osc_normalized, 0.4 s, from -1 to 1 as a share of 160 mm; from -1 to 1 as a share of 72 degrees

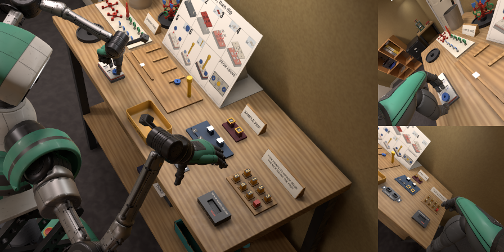R 364 -472 262, 0 0 -100, 100 0 0, 96, tips 15 -12 123, 21 106 124, 4 106 125, -13 107 122, -28 104 102. L 513 188 56, 0 1 -100, -19 -98 -1, 35, tips 15 -22 124, 23 -71 125, 6 -72 125, -10 -40 66, -21 -39 59. Base. Camera -129 -1064 1292, 41 52 -75, 79 -61 1

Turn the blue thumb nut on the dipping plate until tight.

[0.000, 0.000, 0.000, 0.000, 0.000, 0.000, -1.00, 0.000, 0.000, 0.000, 0.000, 0.000, 0.000, 0.000, 0.000, 0.000, 0.000, 0.000, 0.000, 0.000, 0.000, 0.000, -0.008, -0.004, 0.000, 0.007, 0.000, 0.334, 0.28, 0.000, 0.000, 0.000, 0.000, 0.000, 0.000, 0.000, 0.000, 0.000, 0.000, 0.000, 0.000, 0.000, 0.000, 0.000, 0.000, 0.000, 0.000]
